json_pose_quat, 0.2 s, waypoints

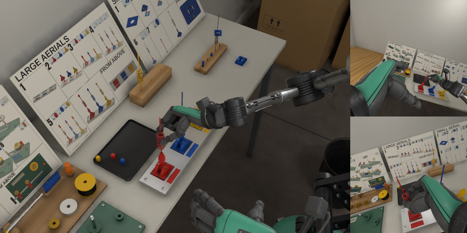R 604 -28 174, 57 50 -66, 65 -76 -1, 4, tips 16 33 124, 16 59 126, 6 45 63, -10 43 56, -22 42 51. L 408 246 371, 21 -80 -57, -98 -14 -17, 96, tips 15 12 123, 21 -106 124, 4 -106 125, -13 -107 122, -28 -104 102. Base. Camera 423 661 1081, 14 -64 -76, -98 -20 0
{"right": {"position": [0.604, -0.028, 0.174], "rotation": [0.149, -0.855, -0.312, -0.387], "gripper": 0.004, "thumb": [0.016, 0.033, 0.124], "index": [0.016, 0.059, 0.126], "middle": [0.006, 0.045, 0.063], "ring": [-0.010, 0.043, 0.056], "little": [-0.022, 0.042, 0.051]}, "left": {"position": [0.408, 0.246, 0.371], "rotation": [0.245, 0.643, -0.609, 0.395], "gripper": 0.096, "thumb": [0.015, 0.012, 0.123], "index": [0.021, -0.106, 0.124], "middle": [0.004, -0.106, 0.125], "ring": [-0.013, -0.107, 0.122], "little": [-0.028, -0.104, 0.102]}, "base": [0.000, 0.000, 0.000]}

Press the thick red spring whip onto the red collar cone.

{"right": {"position": [0.605, -0.027, 0.171], "gripper": 0.000, "thumb": [0.016, 0.032, 0.124], "index": [0.016, 0.060, 0.126], "little": [-0.022, 0.041, 0.052]}}
